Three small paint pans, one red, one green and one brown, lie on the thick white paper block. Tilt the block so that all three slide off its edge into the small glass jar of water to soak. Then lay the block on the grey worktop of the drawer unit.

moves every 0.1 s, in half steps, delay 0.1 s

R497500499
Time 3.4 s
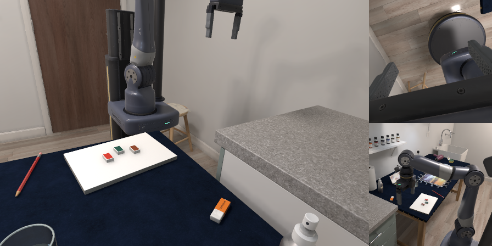C524 R534511454500600500418500443110e461466495

R493502497
R488508491500500500497
R476520480
R462532469500498500497
R448544457
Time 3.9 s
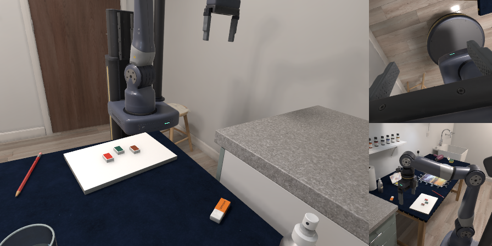C524 R530514451500600501418500443104e459466496

R437554447500498500497
R429562442500496500500
R428564441500496500496
R428562441
R428562441498498501497
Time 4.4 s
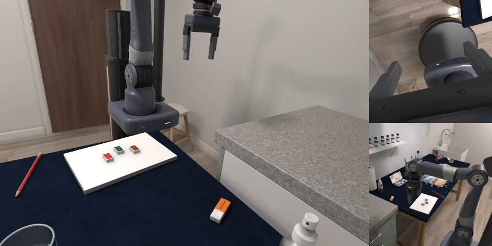C524 R513530437500600501419501441097e455466498

R428562441498496501500
R428562441498496501497
R430562440
R430562440498498501497
R430562440
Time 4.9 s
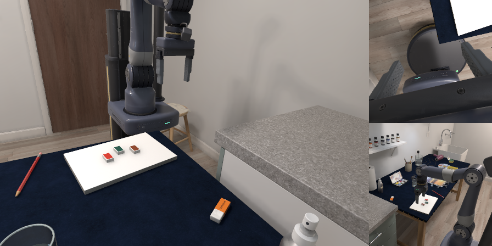C524 R491549419500600501421501439088e456466493

R428562441498496501496
R428562441
R431564441500498500497
R430564440500498500500
R431562441498496501500
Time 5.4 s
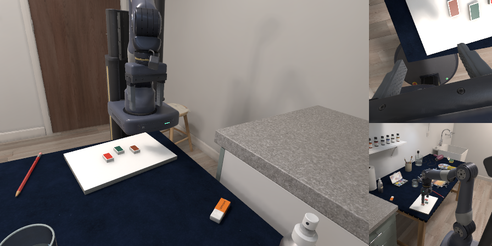C524 R474564405501600501422501437081e457468481

R437562447
R444564450
R456560459
R466550472
R477536481
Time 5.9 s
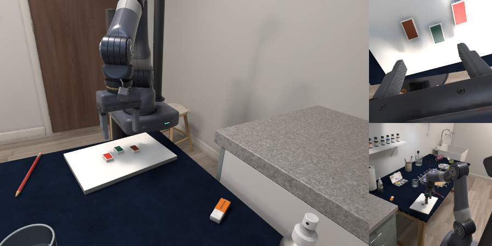C524 R458582392500600500423501436081e455475461

R487524490
R494512494
hold
hold
hold
R501500502500498500500
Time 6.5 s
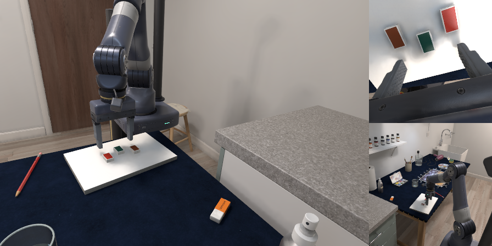C524 R456586390500600500423500436081e454476458

R501502502
R501514502
R501526502
R501528502
R500522500
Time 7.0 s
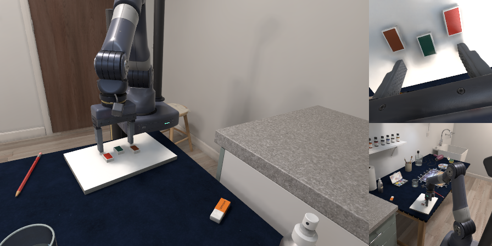C524 R456590390500600500424500435081e454477456

R500514500
hold
R498510501
R498508501
R494508506
R487508510498502501500
R476508522500504500500
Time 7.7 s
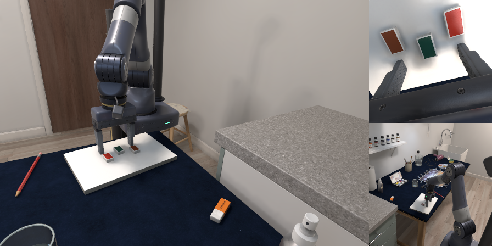C524 R456591390501600500424500435081e454477455

R465508531501506502500
R458508538501508502500
R454508540500508500500
R458508538500508500500
R463508532501508502500
